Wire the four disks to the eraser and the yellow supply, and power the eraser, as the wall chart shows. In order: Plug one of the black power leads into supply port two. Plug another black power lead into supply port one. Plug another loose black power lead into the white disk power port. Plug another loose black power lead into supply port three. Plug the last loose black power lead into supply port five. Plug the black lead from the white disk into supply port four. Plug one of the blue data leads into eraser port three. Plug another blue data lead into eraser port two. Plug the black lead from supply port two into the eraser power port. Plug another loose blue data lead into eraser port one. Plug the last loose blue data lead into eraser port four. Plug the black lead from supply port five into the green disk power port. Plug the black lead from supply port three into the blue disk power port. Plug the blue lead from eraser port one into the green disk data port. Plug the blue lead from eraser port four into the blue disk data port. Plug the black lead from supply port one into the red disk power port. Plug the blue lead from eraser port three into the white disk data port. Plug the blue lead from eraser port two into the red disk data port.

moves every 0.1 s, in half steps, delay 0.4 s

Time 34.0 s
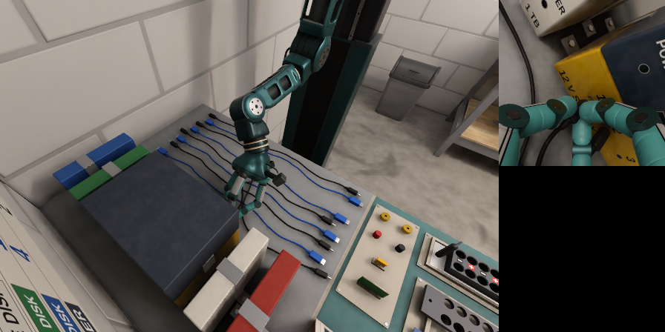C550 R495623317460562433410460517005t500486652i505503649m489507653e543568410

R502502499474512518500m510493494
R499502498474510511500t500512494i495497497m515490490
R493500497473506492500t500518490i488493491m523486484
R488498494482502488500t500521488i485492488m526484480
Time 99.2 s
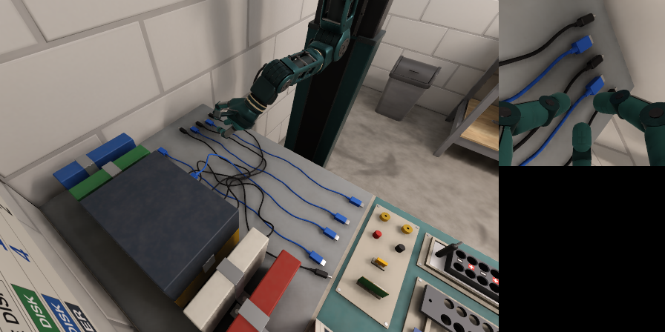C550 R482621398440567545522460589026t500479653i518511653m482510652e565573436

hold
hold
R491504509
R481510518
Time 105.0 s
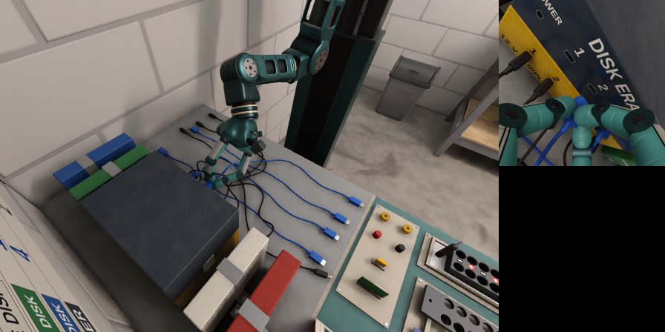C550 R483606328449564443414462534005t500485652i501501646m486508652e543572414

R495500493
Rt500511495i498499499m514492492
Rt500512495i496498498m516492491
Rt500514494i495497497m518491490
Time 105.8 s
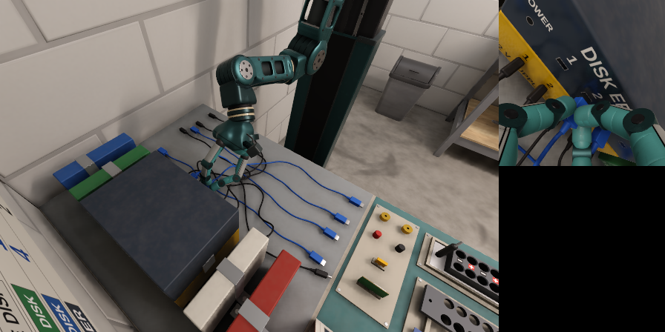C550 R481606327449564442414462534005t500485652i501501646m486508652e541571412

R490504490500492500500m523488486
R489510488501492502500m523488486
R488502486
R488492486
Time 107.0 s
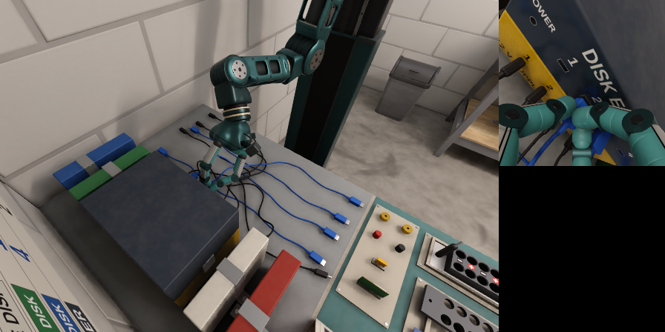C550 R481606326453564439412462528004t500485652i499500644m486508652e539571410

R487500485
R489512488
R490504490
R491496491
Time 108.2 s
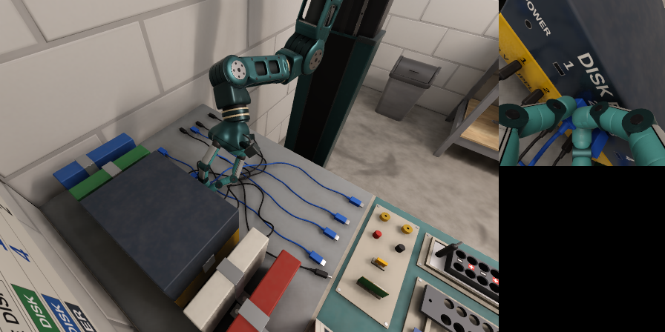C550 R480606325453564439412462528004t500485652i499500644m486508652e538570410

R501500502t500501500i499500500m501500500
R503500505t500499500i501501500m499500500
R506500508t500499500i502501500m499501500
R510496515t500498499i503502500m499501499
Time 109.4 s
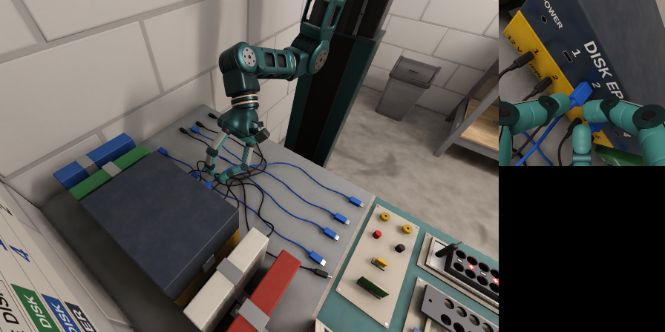C550 R485602332452564440412461529020t500479652i510506648m481511652e544572415

R491506592500558500500
R481518591500560500500
R473530587502562499500
R472542583502562499500i501500500
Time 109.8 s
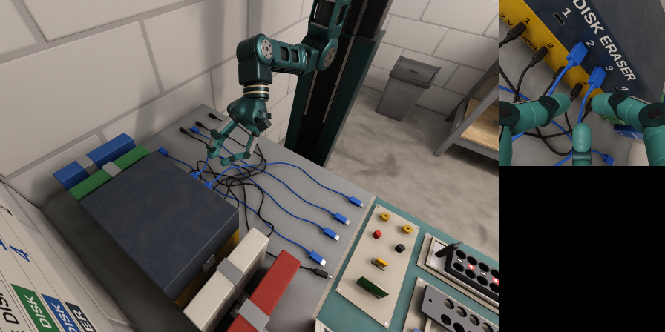C550 R486601345439564453422462549025t500479652i517510652m482511652e552574423

R478550581500560500500
R484554582500560500500
R486550585500562500500
R485546586500560500500
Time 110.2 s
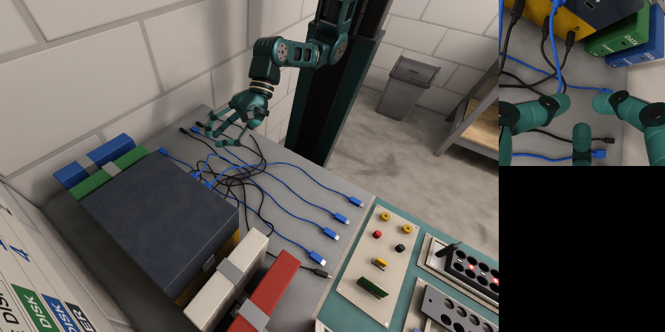C550 R481605364426565483449462577025t500479652i517510652m482511652e562573432

R481540584500558500500
R477534575500554497500
R473530563500548497500
R477524543500534500500
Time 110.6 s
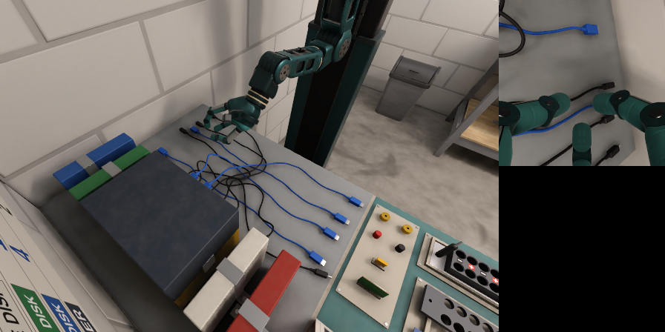C550 R478615382425565515486462592025t500479652i518510652m482511652e565573435

R483516524501522502500
R491508509
R497502502500504500500
hold
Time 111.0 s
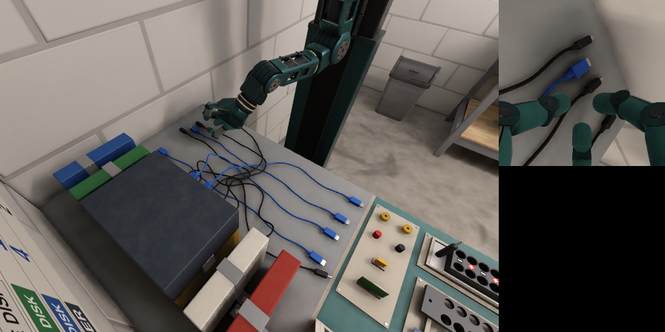C550 R473623398437566541519462591025t500479652i518510652m482511652e564573433

hold
R485504513
R471508528
R464510535
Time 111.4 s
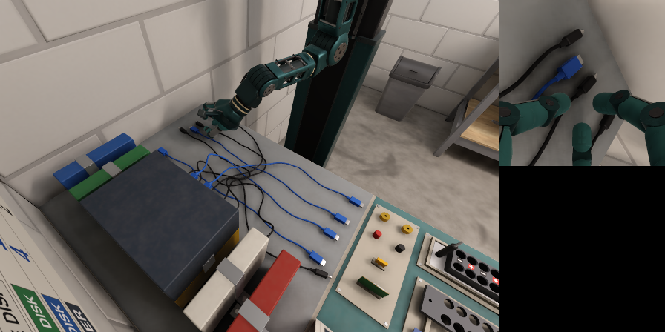C550 R471624400439565545525462589025t500479652i518510652m482511652e562573431

R467510533
R474512526
R483512521500502500500
R501510526500514500500
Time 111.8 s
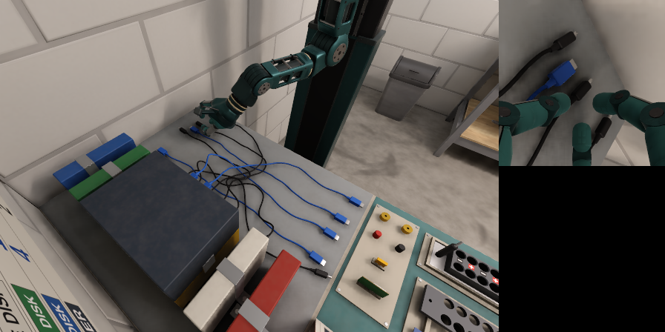C550 R468625403439565545525462589025t500479652i518510652m482511652e561573430

R516506530500528500500
R514506520500526500500
R502510503502516499500
R499514498502508499500
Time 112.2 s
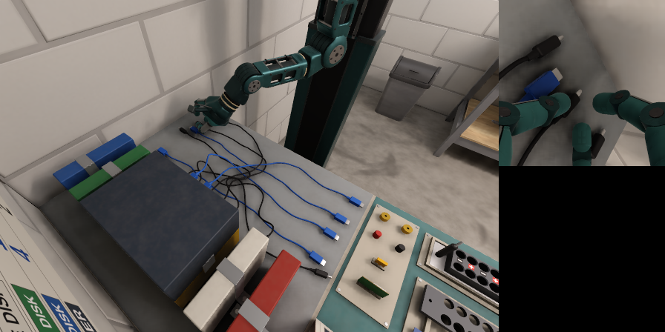C550 R463627409440566546526462589025t500479652i518510652m482511652e560574428

R499516498
hold
Rt500499501
Rt500503501i496498500m504498500
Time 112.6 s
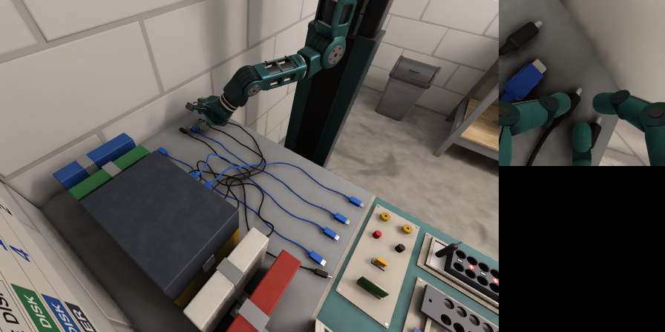C550 R465629412447565554539462584025t500479652i518510652m482511652e559574428

hold
Rt500504501i496498500m504498500
Rt500504500i496498500m504498500
Rt500501500i497498499m503498499
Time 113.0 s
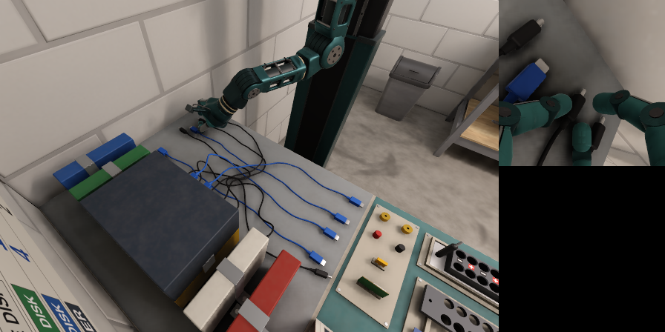C550 R465629411447565555540462583024t500480652i518510652m482510652e558574427

Rt500504497i493496496m507496496
Rt500508496i489494494m512493493
Rt500509495i490494494
Rt500505498i497498499m507496497
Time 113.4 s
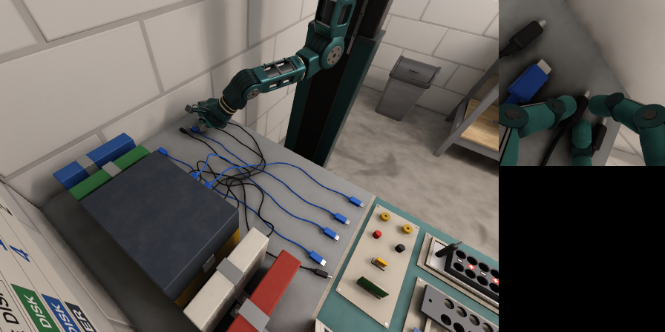C550 R464630411448565555540462584014t500485652i513508652m486508653e558574427

Rt500502499i504502502m503498498
Rt500503499
Rt500502499m504498498
hold
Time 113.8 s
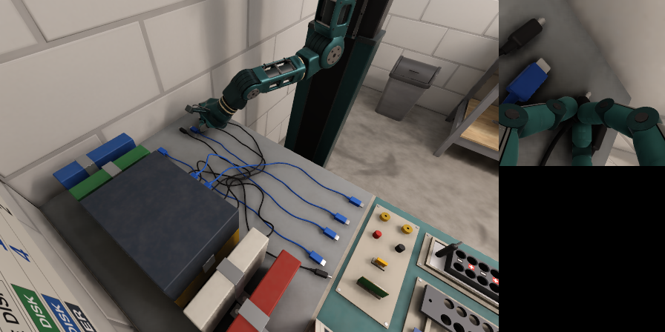C550 R465630412448565555540462583004t500486651i503502647m488507651e558574427

R502496499
R502488499500498500500
R506476491500492500500
R514464478500484500500
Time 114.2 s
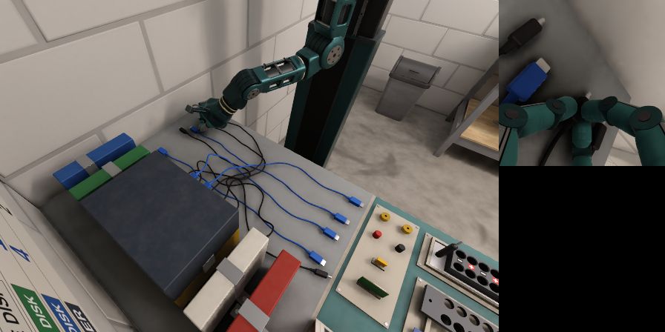C550 R465630412448565555540462583008t500486651i508504649m487507651e558574427

R527458454500472500500
R541458430500458500500
R555462411500450500500t500504499m504497498
R561468399500444500500t500505498i498499499m505496497
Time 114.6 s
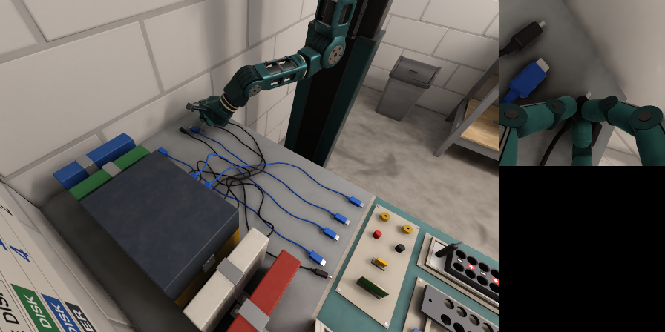C550 R465627410446565553537462585009t500485651i508505649m487507651e559574428

R562474393500442500500t500506498i497498499m507495497
R563476390500442500500t500507497i496498498m508494496
R563472390499442498500t500507496i496498497m509494495
R562468393500440497500t500508496i496498497m510493494
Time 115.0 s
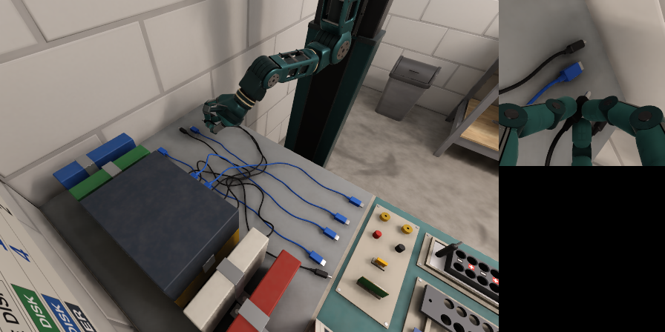C550 R474618395433565534510462592009t500486652i508505649m487507651e564573433

R560464394499440498500m510493494
R559462393499440498500m510493494
R559466393500440500500i499499500m510493494
R560474390500440500500
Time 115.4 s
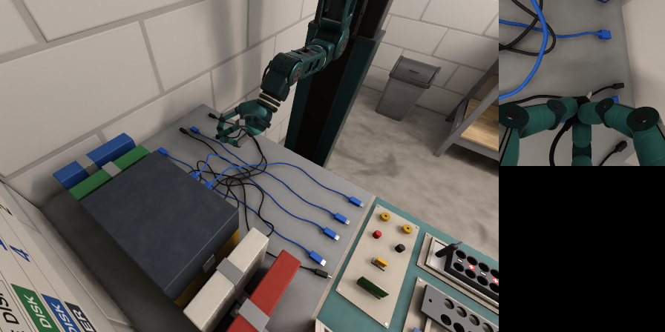C550 R487613372425565505472462588005t500486651i504502647m488507651e564572438

R554484392499442498500
R543494394499444498500m510493495
R525504407499450498500m510493494
R505512423499462498500m510493494
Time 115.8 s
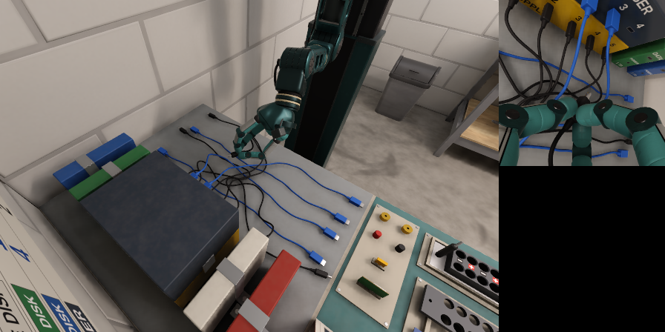C550 R500606349429565473439461569004t500486651i503502646m488507651e560573435

R491512448499474498500m509493494
R489508471500486500500t500505498i503501501m505495497
R492504489i503501501m505495497
Ri502501501m505495497
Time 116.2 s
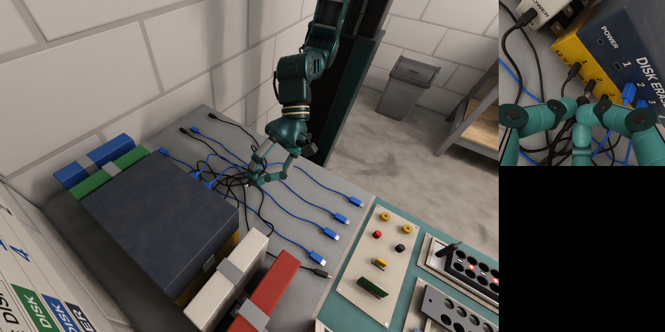C550 R508605328444566449418462542004t500486651i503501646m488507651e555574424

Rt500503499i504503503m502497499
R500500500m502497499
Rm502497499
R497500495502500499500m503496498
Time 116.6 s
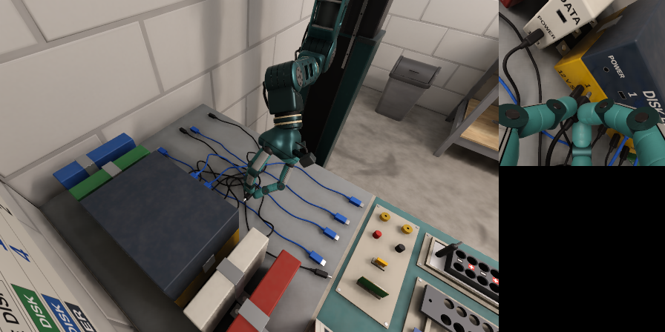C550 R506607322449565444414462535006t500486652i504503647m488507651e551573418

R489500488t500504498i499500500m504496498
R483498480m504496498
R483498475502500499500m504496498
R484500477m504495498
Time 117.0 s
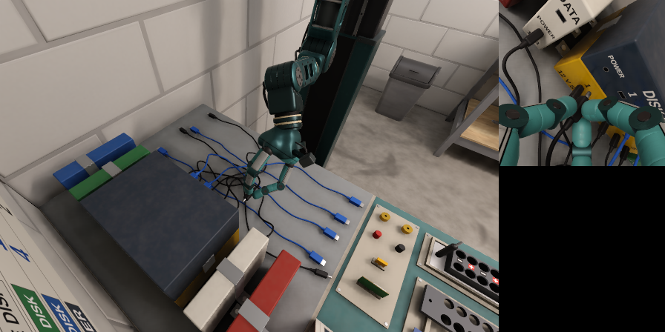C550 R506607322449566445414462535009t500486652i508505650m487507652e551573418

R482500478502502499500m504495498
R485500481m504495498
R488500486m504495498
R493500490m504495498
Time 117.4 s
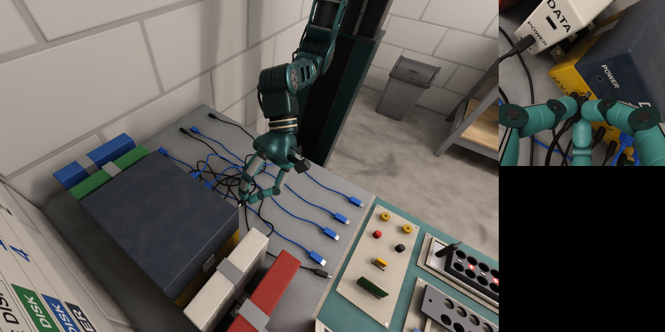C550 R503606318449567445414462534008t500486652i507504650m487507652e549573414

R494500492m504495498
R495498493m504495497
R497498495m504495497
R497500495m504495498
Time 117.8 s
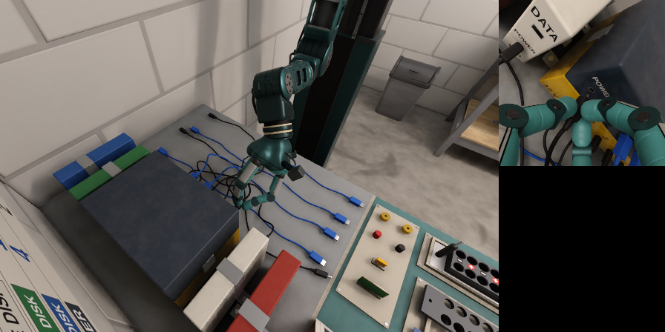C550 R500607315449567446414463535008t500486652i507504650m487507652e546572409

Rt500505498i499499499m505494497
Rt500506498i498499499m506493497
Rt500507497i496498498m508493495
Ri496498498m509492495
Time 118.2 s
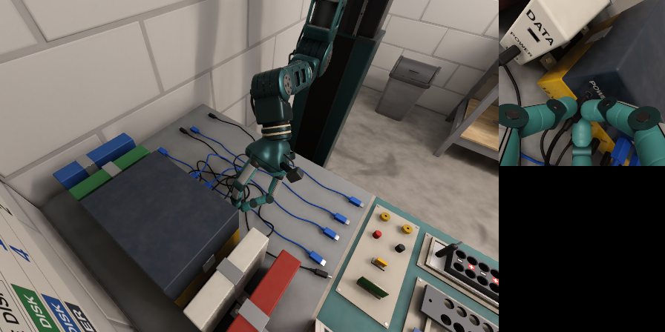C550 R500606314449567446414463535008t500486652i507504650m487507652e545571408

R498500501492498506500t500512493i490494493m516488489
R500502503481492515500t500516491i487493490m521485485
R502504503473488524500i489494491m520486485
R502504503468488527500i491495493m520486486
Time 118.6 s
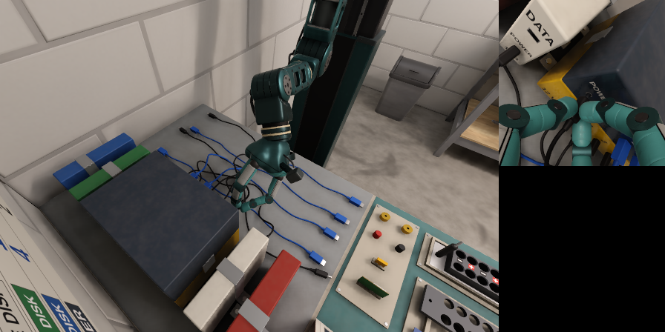C550 R499607314449567446414463535006t500487652i505503648m488507652e545571408

R500504503469492515500t500513494i496498498m515488490
R494502499474496491500m515488490
R491498494t500514493i497498499m515488490
R491496487503500508500t500516491i495497497m518486487
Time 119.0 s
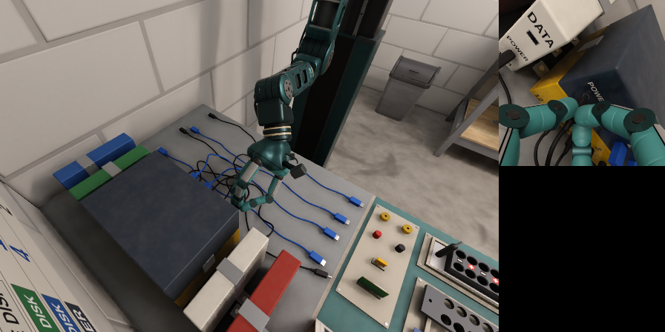C550 R500606314446553435417457535002t500487651i501501645m489507651e548573413

R493496483514500527500t500518490i493495495m520484485
R493496480520500535500t500520488i491494493m523483483
R492496481512500521500i491494493m522483483
R487496485497502495500m522483483
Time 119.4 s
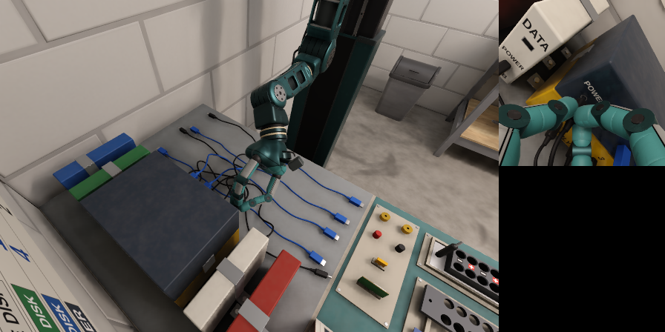C550 R499607314448544427415464539002t500487652i501500646m488507651e550573418

R485496489484502474500i492495494m522483483
R483496490478500469500i492495494m522483483
R484496487m522482483
R489498484502500506500i492495495m522482483
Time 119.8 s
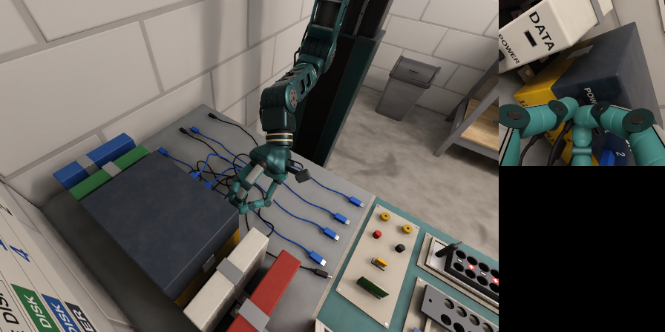C550 R499606312441542431423447534001t500487651i500500645m489507651e550573416

R490498482510502518500i493495495m522482483
R489496484508500514500i493495495m522482483
R489496484502500506500i493495495m522482483
Ri493495495m522481483
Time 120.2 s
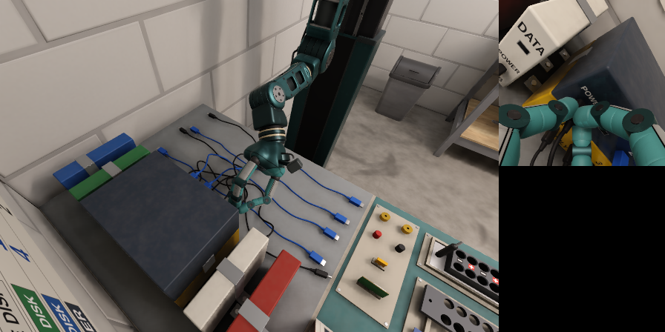C550 R498606313448544427415463538001t500487651i500500645m489507651e549573416

Rt500519489i489494491
R490498490t500510495i494497496m513492493
R498500497t500501500i499500500m501500500
R502500503t500499500i501501500m499500500
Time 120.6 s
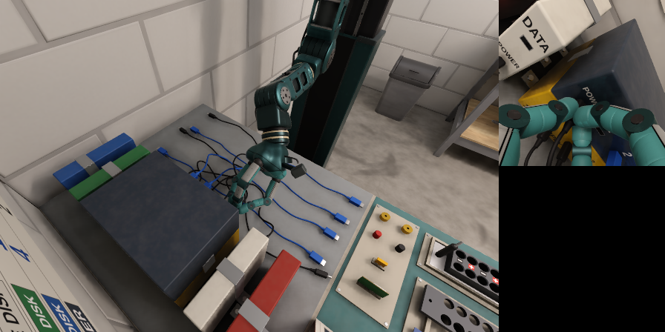C550 R498606312444544429418455536001t500487651i500500645m489507651e549573416

R503500505t500499500i502501500m499501500
R507498510t500498499i503502500m499501499
R513494515t500498499m498501499
R520486525t500498499i503502500m498501499
R525474532i504502501m498501500
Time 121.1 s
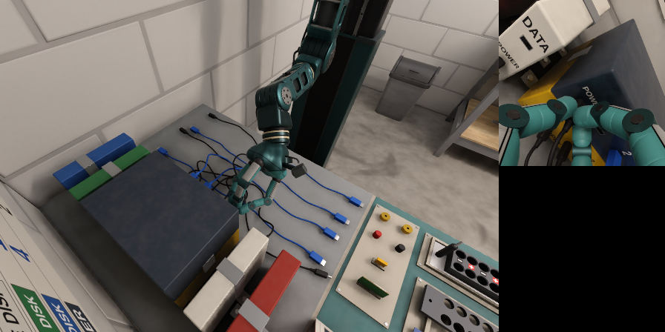C550 R499606313444543429419455537003t500486652i500500645m487507652e550573417

R520474535500504500500t500497501i510506505m497502501
R510484535499510498500t500497501i511507506m497502501
R499494544499520496500t500497501i510506505
R490496563501534494500i507504503m498501501
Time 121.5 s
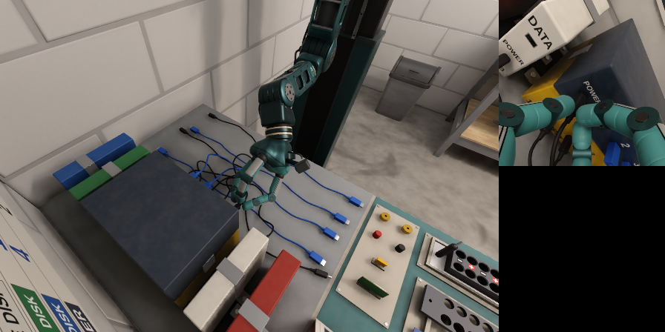C550 R501605316444543429419455537008t500483651i503502645m486508651e552573420

R483498580501544492500
R475498590500550490500i503502501
R465498590502552489500
R452502585502554489500
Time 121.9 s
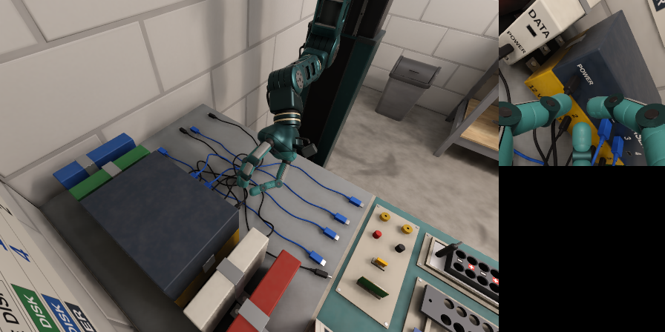C550 R503601324440543433421456542021t500480652i514508650m483510652e556574427

R444510581502556489500
R443520579503556491500
R448530580503556491500
R454540581500554490500
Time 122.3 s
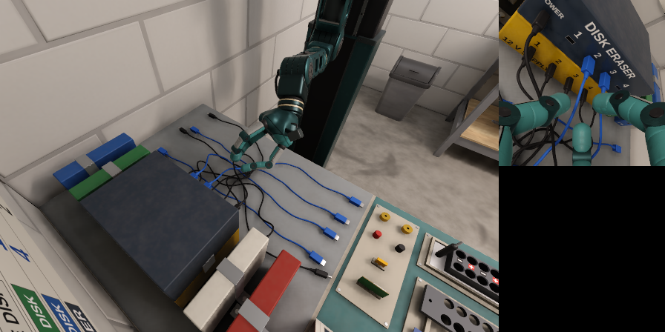C550 R498601342425549456436460566025t500479652i518510652m482511653e561573436

R458548583500554490500
R461548584502554489500
R460546582503554491500
R458544580503554491500
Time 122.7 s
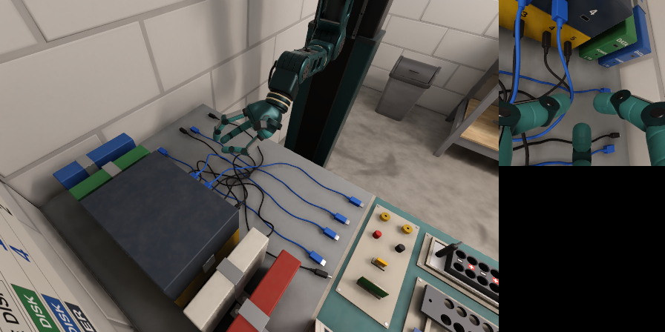C550 R486605359418555488463463585026t500479652i518511652m482511653e562573437

R459542570501548492500
R460538557501542492500
R464530540501532494500
R474520523499522496500
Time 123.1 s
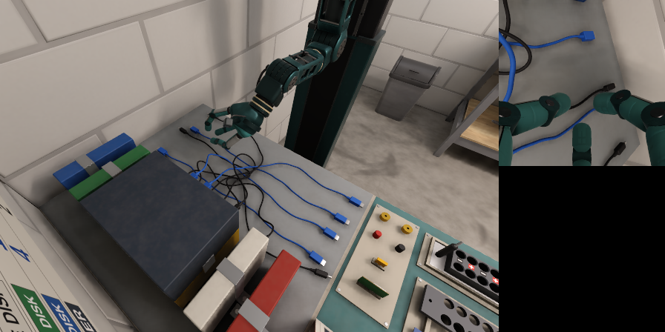C550 R478615377424561520495464593026t500479652i518511652m482511653e562573434

R486512512500512497500
R495504503
hold
hold
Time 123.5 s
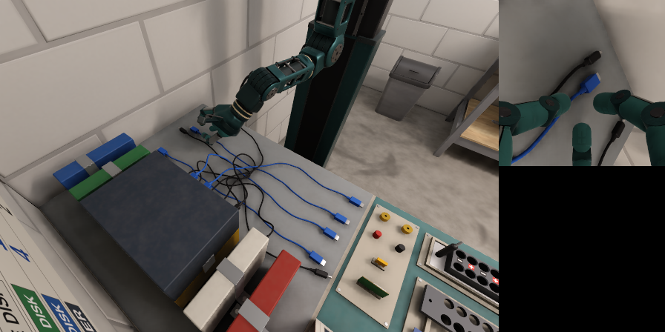C550 R470623390437565542521462590026t500479652i518511652m482511653e558574428

hold
R490504507
R479510515
R469514522500502500500
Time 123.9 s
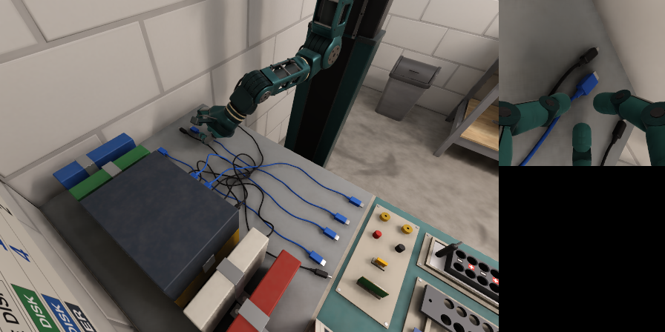C550 R469624392440566545525462589026t500479652i518511652m482511653e556574426

R464516525
R466518524
R473518521
R482514513
R492512506
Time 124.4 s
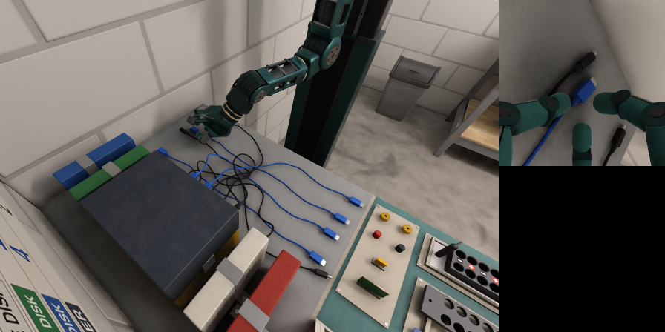C550 R465626394440566545525462589026t500479652i518511652m482511653e555574425

R497508502
Rt500498501
hold
Rt500501501i499499500m502499500
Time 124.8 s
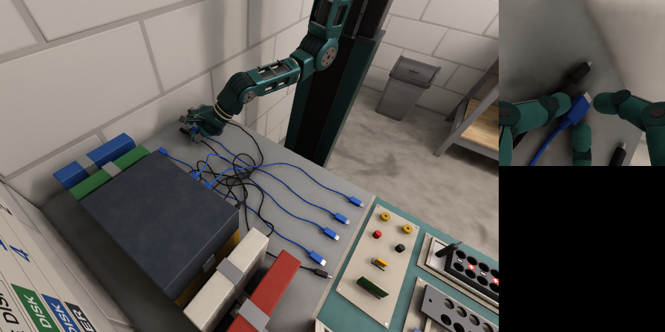C550 R459629399440566546526462589025t500479652i518511652m482511653e552574424

Rt500503501i497498500m504498500
Rt500503501
Rt500504500i496498500m504498500
R502504503t500499500i496498500m500500499
Rm500500499
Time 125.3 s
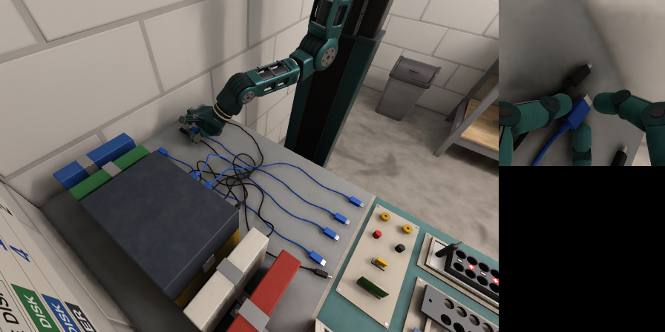C550 R459629399440566545526462589024t500481652i518511652m482511652e552574424

Rt500501500i499500500m502499499
Rt500507498i494497497m509495497
Rt500512495i488493493m515491493
Rt500514493i485491490m519489489
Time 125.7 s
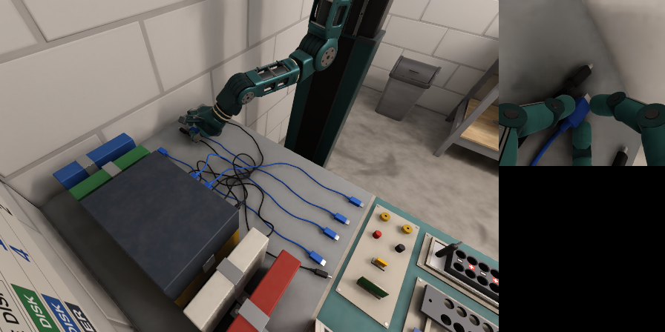C550 R458630399440566545526462589018t500484652i514508652m484509653e552574424

Ri489494493m518490490
Rt500513494
Ri499499500
hold
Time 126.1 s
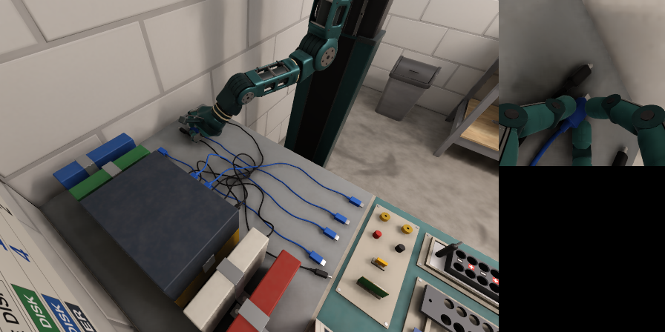C550 R458630399440566545526462589011t500485652i509505650m485508652e552574424

hold
R501494502
R502484499500496500500
R506468488500488500500t500512495i501500501m515491492
R516456474500480500500t500509495i503502502m512492493
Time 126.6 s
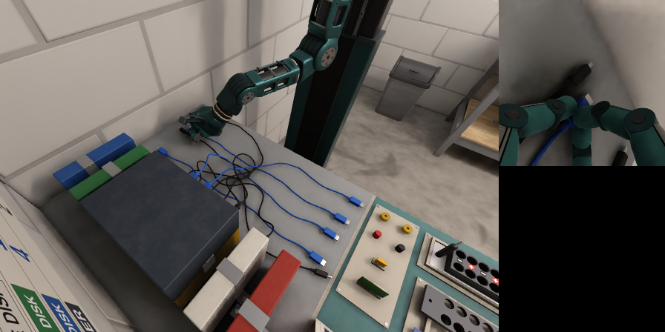C550 R459630399440566545526462589004t500485652i500500644m486508652e552574424

R530450452500468500500
R542450434500456500500
R550454418500448500500t500508497i502501502m511493495
R553456412500444500500t500510496i501500500m512492494
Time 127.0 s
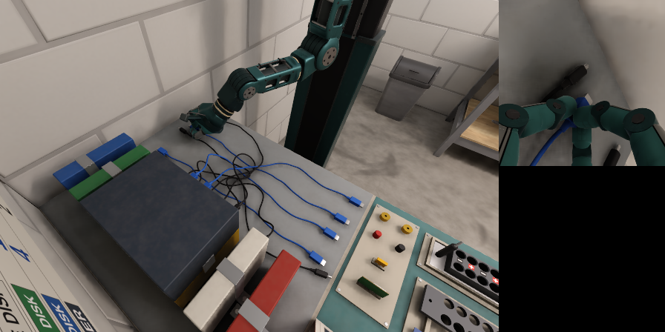C550 R460626397438566542521462590004t500485652i500500645m486508652e554574425

R553456412500444500500t500511495i498499499m514491493
R551454413499444498500t500513494i496498497m516490491
R551450416499444498500t500514493i495497496m518489489
R554450416499442498500i496498497
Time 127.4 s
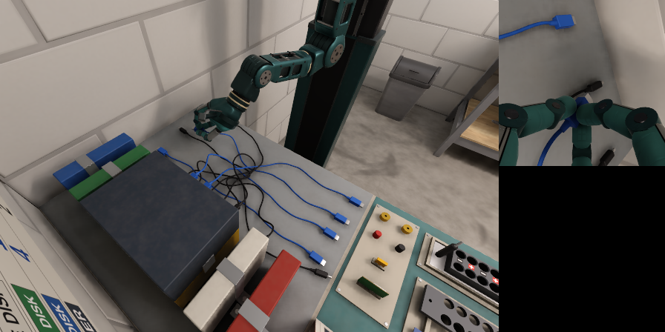C550 R468616383427566521492462592007t500485652i504502647m486508652e559574429

R558458418500442500500i498499499
R561470416500442500500
R559488413499444498500
R552502407499444498500
